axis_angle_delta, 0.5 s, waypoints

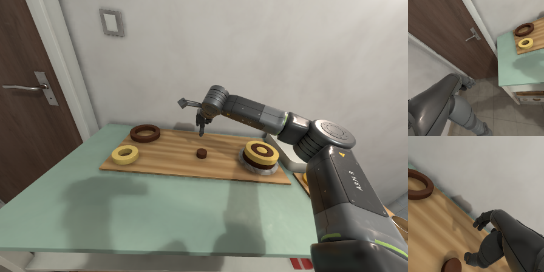R 655 -357 137, 14 -6 -99, 91 -39 16, 58, tips 15 10 124, 24 83 126, 7 83 125, -10 41 66, -21 39 60. L 375 352 376, 0 0 -100, -100 0 0, 96, tips 15 12 123, 21 -106 124, 4 -106 125, -13 -107 122, -28 -104 102. Base. Head -32 21. Camera 188 -49 443, 69 -50 -52, -52 -85 12

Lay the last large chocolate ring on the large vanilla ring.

right position: 12.2 15.0 -2.5; rotation: -0.10 -0.37 0.92 16.4; gripper: 5.9; thumb: 0.0 -0.1 0.0; index: 0.0 0.0 0.0; middle: 0.0 0.0 0.0; ring: 0.0 0.0 0.0; little: 0.0 0.0 -0.1
left position: 0.0 0.1 0.0
base: 0.0 0.0 0.0
